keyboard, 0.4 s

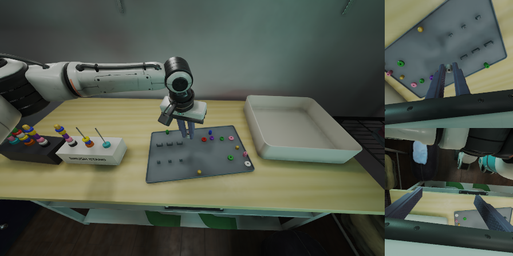R 292 150 18, 0 100 0, -99 0 11, 128. L -16 387 363, 7 98 21, -96 0 29, 19. Base. Camera 505, 0 70 72, 100 0 0

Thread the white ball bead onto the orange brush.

L> a94 r28 s3 e1 x18
